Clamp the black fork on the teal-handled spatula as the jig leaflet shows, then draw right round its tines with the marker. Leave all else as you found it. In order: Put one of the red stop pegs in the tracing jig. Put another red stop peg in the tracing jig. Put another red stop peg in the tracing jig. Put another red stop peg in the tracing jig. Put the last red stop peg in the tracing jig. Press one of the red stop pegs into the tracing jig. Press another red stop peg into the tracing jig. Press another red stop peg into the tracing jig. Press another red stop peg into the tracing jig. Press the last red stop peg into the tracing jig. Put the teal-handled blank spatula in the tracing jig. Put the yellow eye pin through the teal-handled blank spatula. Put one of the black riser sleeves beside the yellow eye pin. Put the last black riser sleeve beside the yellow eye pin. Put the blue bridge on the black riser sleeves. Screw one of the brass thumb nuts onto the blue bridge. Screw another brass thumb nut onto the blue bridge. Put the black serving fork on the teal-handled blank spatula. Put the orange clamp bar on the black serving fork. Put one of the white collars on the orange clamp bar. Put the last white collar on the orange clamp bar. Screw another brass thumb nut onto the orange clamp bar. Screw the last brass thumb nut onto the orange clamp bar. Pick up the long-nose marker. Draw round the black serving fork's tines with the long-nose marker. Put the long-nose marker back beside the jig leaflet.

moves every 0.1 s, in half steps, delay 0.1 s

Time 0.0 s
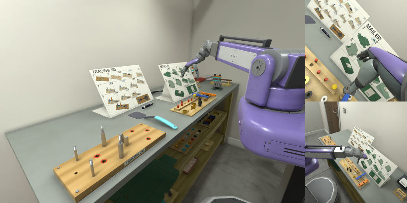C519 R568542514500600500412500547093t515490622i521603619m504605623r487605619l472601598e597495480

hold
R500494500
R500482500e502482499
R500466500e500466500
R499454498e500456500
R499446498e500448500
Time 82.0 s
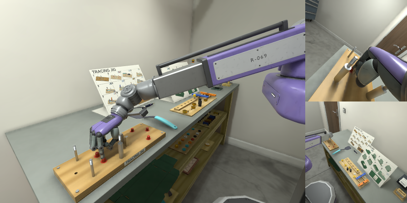C519 R459578348488596473437472428000t522545580i517551620m506537587r492532578l481532571e503530382

R501520502i500496499
hold
R499518503
R499508503
R499494503i500496499
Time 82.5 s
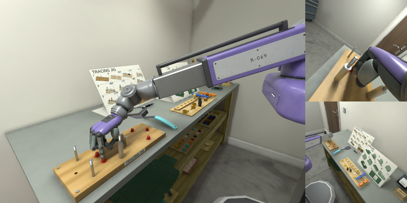C519 R459578349488596473437472428000t522545580i518551620m506537587r492532578l481532571e503530382

R501476502
R501460502i500496499
R503454501i499500500
R503458501i500501500
R503474501i500502501
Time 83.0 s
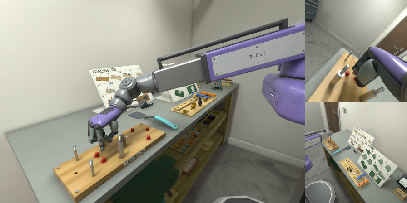C519 R459570349489596474436473428000t522545580i518548619m506537587r492532578l481532571e503524382

hold
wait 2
Rt499500502i499503501
Rt498498514i499516503m499506510
Rt496479535i501529504m498525528
Rt495458539i504540501m498548534
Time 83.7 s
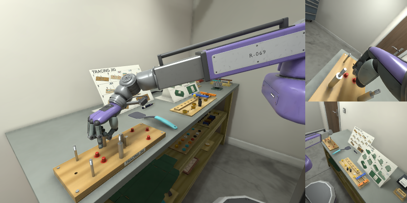C519 R459568349489596474437473428000t521545583i517555621m506537589r492532578l481532571e503521382

Rt495448526i504533498m501554524l501500500
Rt498466510i505525496m502544509
Rt499481500m502526500
hold
hold
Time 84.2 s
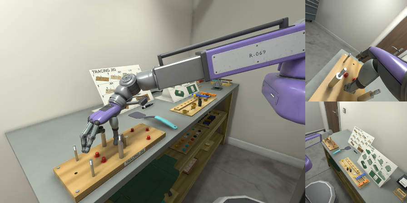C519 R459568349489596474437473428092t516494623i523601620m506601623r492532578l481532571e503521382

R514490516t500503500i501497501m500496500
R528484534502500499500t500508500i500493502m500491500
R548478560504500498500t500511500i500490503m500488500
R563476584505500498500t500511500i500490502m500489500
R572480599507498497500t500511500i500491502m500489500
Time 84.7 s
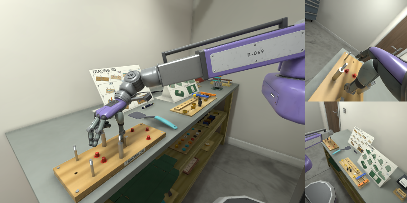C519 R464565356489596475436474427084t515498622i524597621m506597623r492532578l481532571e509518387

R574490603509498496500t500511500i500491501m500489500
R574496607511500495500t500509500i500490500m500489500
R572500608513500494500t499507500i500489500m500489500
R573502610515500494500t499505500i500489500m500495500
R570500609515500494500t500505500i500495500m500495500
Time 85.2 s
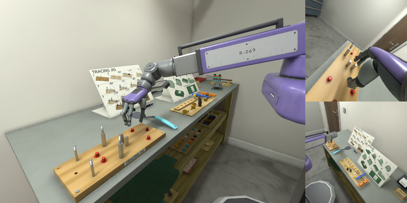C519 R483563383492598483436482426053t515513622i524581623m506580623r492532578l481532571e525513407

R571496611514500492500t500506500i500496500m500496500
R568492610514498492500t500498500m500498500l501500499
R565492607513498494500t500500499i500496500m500497500r500499497l502500497
R559496599513500494500t500499500i500499500m500499500r500499500l501500500
R543518573511500495500t500504500
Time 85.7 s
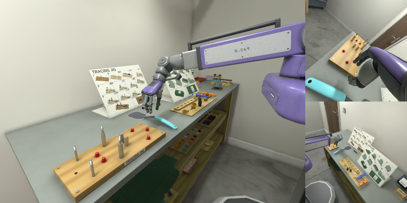C519 R502562412497600494435494424042t515517622i524573623m506574623r492532577l482532570e539509425

R527540545507500497500t500504500
R512544521505500496500i500499500m500499500r500500499l500501500
R504536509t500503500i500498500m500498500r500499497l501500498
R501520502t500501500i500501500m500501500r499500500l500501500
R502508499
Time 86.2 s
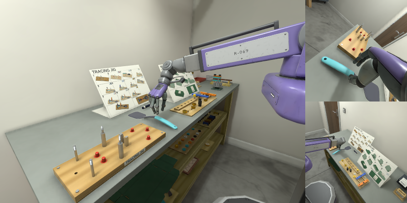C519 R508570423500600500435500424036t515521622i524572623m506572623r492531577l482532570e543514433

Rr500501501
Rl501500501
hold
hold
R500510500501500502500
R500520500
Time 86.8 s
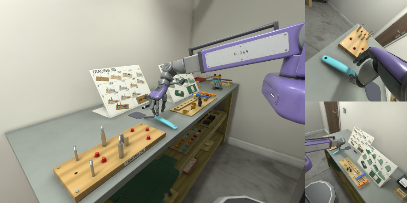C519 R508572423500600500435500424038t515521622i524574623m506574623r492532578l482532570e543515432

R502526499
R502526499t500501500i500498500m500498500
R502524499t500505500i500495500m500495500
R501520502i500495500
R501512502t500504500i500495500m500495500
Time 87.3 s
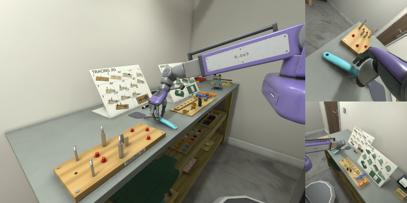C519 R508579423500600500435500424032t515524622i524570623m506571623r492532578l482532570e543521432

Rt500504500i500495500m500495500
Ri500495500m500495500
Rt500504500i500495500m500495500
Rt500499500m500495500
Rt500504499m500499499
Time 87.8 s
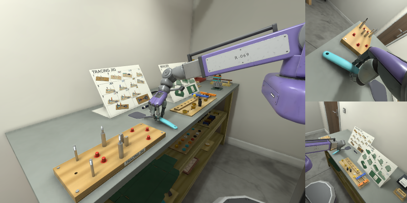C519 R508580423500600500435500424022t515527622i524564623m506565623r492532578l482532570e543522432

Rt501510497i499496499m500498498r500499496l501500497
Rt501513496m500497498l502499496
R502498499i499496499r500499496
R502488499i499494499m500494498r500499496l502499496
R503478501r500499496l501499496
R503474501r500499496l501499496
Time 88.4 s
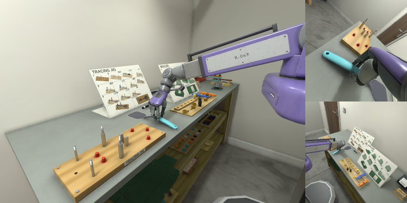C519 R508579423500600500435500424021t515529621i523564623m506565623r492530574l483531566e543521432

R500476500r500499496l501499496
R500482500r500499496l501500497
Rr500499496l501500497
Rr500499496
hold
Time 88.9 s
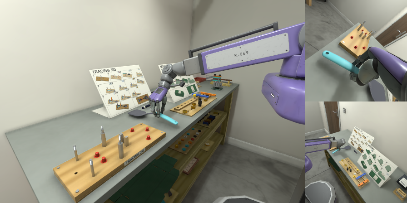C519 R508575423500600500435500424020t515529621i523564623m506564623r492529568l484530559e543517432

Rr500500496l500501499
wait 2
R499482498500504500500
R492464492501512502500
R473456475501522502500
R453456457501534502500
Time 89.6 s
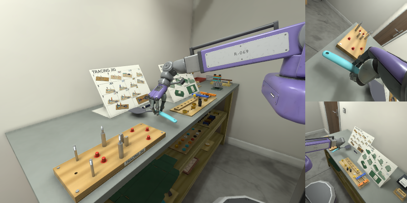C519 R507570422499600500431500428020t515529621i523563623m506564623r492528565l483531557e543514431

R433462438499546503500
R424472427499554503500
R422478417501562502500
R421480415502566504500
R424478411502568505500
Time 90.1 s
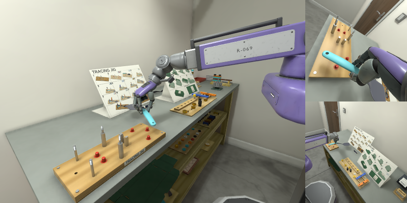C519 R488562404500600501405500468020t515529621i523563623m506564623r492528565l483531557e537507410

R426478408502568505500
R431474404502568505500
R436472404502566504500
R440470400502562504500
R447470401502556504500
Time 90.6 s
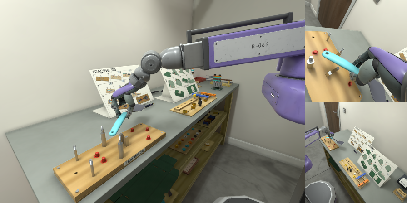C519 R469556379499600504404498528020t515529621i523563623m506564623r492528565l483531557e524503376

R454476400502550504500
R462490405501542502500
R475516428500532500500
R483538453500522500500
R492544477498512501500
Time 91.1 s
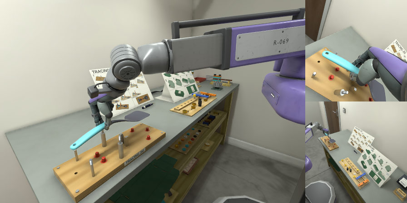C519 R458555356500600506422496563020t515529621i523563623m506564623r492528565l483531557e508502345

R499536494
R503518501500502500500
R503506501
hold
hold
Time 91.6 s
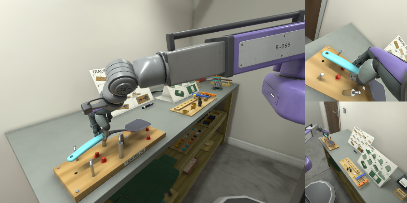C519 R457562353500600506425496566020t515529621i523563623m506564623r492528565l483531557e505509341

hold
hold
hold
R503502501
R503508501
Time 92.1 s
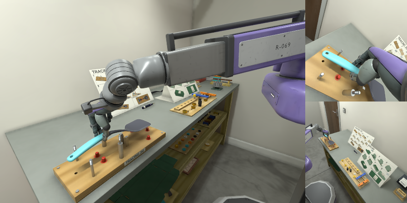C519 R457562353500600506425496566020t515529621i523563623m506564623r492528565l483531557e505509341

R503510501
R501510502
R501510502
R503512503
R503516503
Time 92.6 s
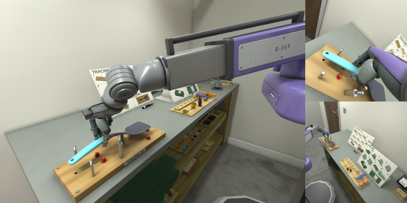C519 R457566354500600506425496566020t515529621i523563623m506564623r492528565l483531557e505511341

R503522501
R500528500
R500528500
R503522501t502510498i500495499r499500498
R503514501t502508498i500496499m499496499r500500498l501500500
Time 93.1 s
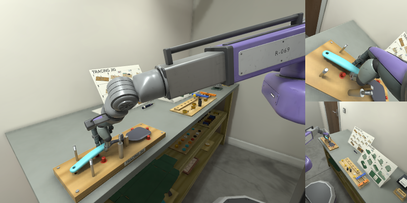C519 R457573354500600506425496566020t515529621i523563623m506564623r492528565l483531557e505517341

R503506501t500503500i500499500m500499500r500500499l501500500
Rt499500500i499500500m500501500r500500501l500500501
Rt499499500i499500500l500500501
R501498502i500501500m500501499
Rt500499499i500501500r500500499
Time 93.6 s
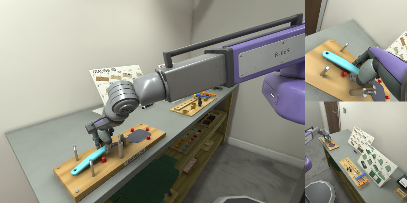C519 R458574354500600506425496566023t515527622i523565623m506565623r492528566l483531557e505519341

Rt500497499i500503500m500503500r500500499
Ri500503500m500504501
Rt500498500i500504499m500504500r500500503l500500502
Ri500504499m500502500r499501506l500500505
R503492501t500500501i500503500m500501500l500500507
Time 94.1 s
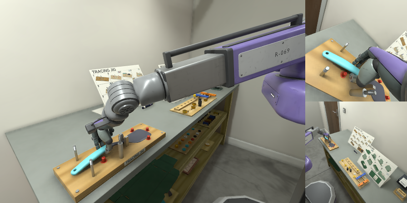C519 R458574354500600506425496566030t515524621i523569623m506570623r492528567l483531558e505519341

R503484501r500500505l500501508
R503480501r500500504
R501482502r500501503
Rr500501502l500501502
Rr500501502l500501502
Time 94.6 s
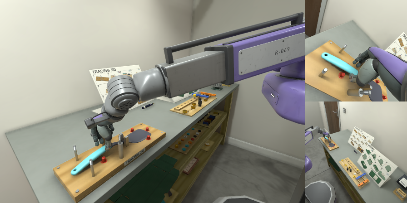C519 R458571354500600506425496566032t515524622i523571623m506570623r492530575l482531567e505516341

R502498499l500501502
Rr499501502l500501502
Rl500500502
Rl500500502
Rt500499500i500501500
Rt500492501i499509500m499493497
Rt500480502i496521499m499481488
Rt500472500i494527496m499472475
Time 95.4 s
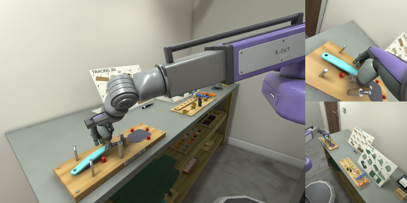C519 R458571354500600506425496566034t515522622i523573623m506569622r491531579l482532570e505516341

Rt501474498i495523495m500475471
Ri496513496m501485477
Rm501494490
Rt500497500m501498494
hold
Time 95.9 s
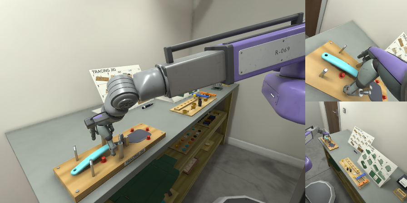C519 R458571354500600506425496566064t516491622i516603619m506537590r491531579l482532570e505516341

R502488504500502500500t500505500i500497501
R504470505t500510500i500494502
R509444511500506500500t499512500i499491503
R516416521500510500500t499511500i499492502
R525400537500514500500t500511500i500492502
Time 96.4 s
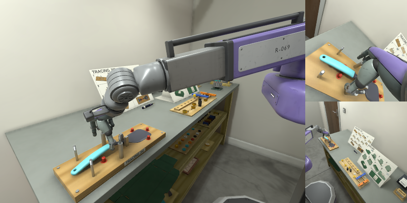C519 R458565355500600506426496567054t515499622i516598620m506537587r491531579l482532570e506511342

R534400553500518500500t500511500i500492502
R543406568498522501500t500509500i500490501
R548416579498526501500t500506500i500489501
R554432588500528500500t500505500i500489500
R558446597500530500500t500504500i500489500
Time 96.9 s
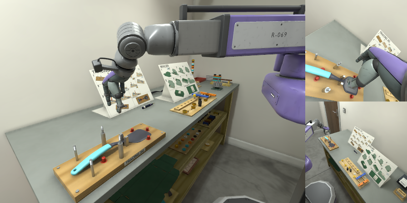C519 R468540369500600504439497579032t515513622i515583623m506537587r491531579l482532570e512490352

R562464601500532500500t500504500i499494500
R562482606500534500500t500505500i499495500
R563498608499536498500t500507500i500496500
R563510608499536498500t500507500i500496500
R565520607500536500500t501501499i501494500r500500498
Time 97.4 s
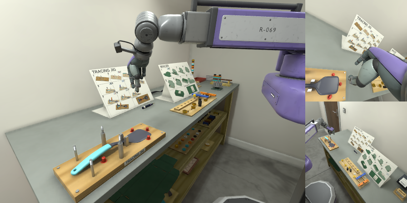C519 R484532396501600502465498594019t515520622i515572623m506536587r491531579l482532570e522483370

R564528605500538500500t500499500i500501500r500500499
R564532605500538500500t500502500i500501500
R564534605502538499500t500505499i500496499r500500499
R567534602502536499500t500501500i500499500r500500499
R569536601500536500500t500501500
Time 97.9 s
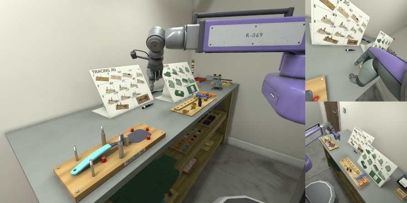C519 R500539423501600501498499600013t515525622i515569623m506536587r491531578l482532570e529489390

R571534600501536502500t500505499i500497500m500499498r500500498l501500499
R572532599503534501500t500501500i501500500m499500500r500500499l500500501
R574530598502532499500t500499500i500502500m500500501
R577528599500532500500
R580522596500530500500
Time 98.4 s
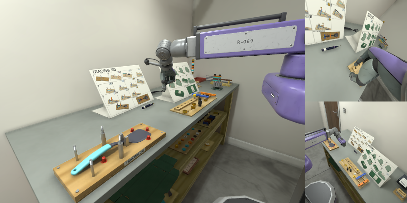C519 R519548449500600500530500596010t515527621i516568623m506536586r491531578l482532570e537496411

R581518593502526499500
R585514594502520499500
R587510593502514499500
R589506592502508499500
R591504591502504499500
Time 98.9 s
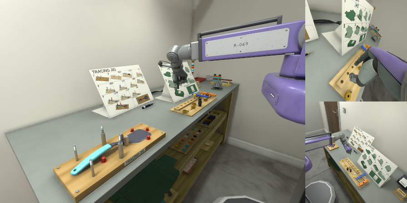C519 R541552474499600499549501587013t515526621i515570623m506536587r491531578l482532570e550499432

R589504587
R591506587
R593512586
R592518584
R582530571
